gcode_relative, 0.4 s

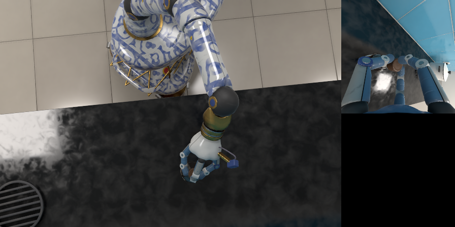R 408 517 236, 74 27 -61, 58 -72 38, 18, tips 0 -18 143, 7 4 143, -16 18 145. Camera 406 438 1293, -9 -8 -99, -63 77 -1

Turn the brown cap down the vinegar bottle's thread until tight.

G91 G1 X0.3 Y-0.7 Z-0.4 A0.2 B-0.1 C-8.2 S21.7
